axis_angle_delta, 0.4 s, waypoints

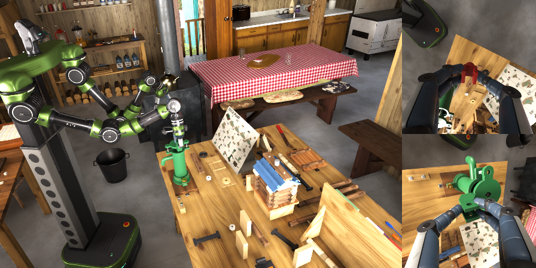R 702 16 338, -16 31 -94, -43 83 35, 20, tips 0 -20 145, 12 17 146, -12 17 146. L 522 372 370, 0 1 -100, 67 74 1, 18, tips 0 18 144, 12 -17 145, -12 -18 145. Base. Camera 1091 -1198 1190, -18 83 -54, 98 17 -7

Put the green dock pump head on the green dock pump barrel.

right position: 0.0 0.0 -0.9; rotation: 0.50 -0.08 0.86 0.4; gripper: 0.5; thumb: 0.0 2.5 -1.1; index: 0.0 -2.2 -1.1; middle: 0.0 -2.2 -1.1
left position: 0.0 0.0 0.1; rotation: 0.91 -0.41 -0.03 0.1; gripper: 0.4; thumb: 0.0 -2.3 -1.0; index: 0.0 2.0 -0.9; middle: 0.0 2.2 -1.0
base: 0.0 0.0 0.0
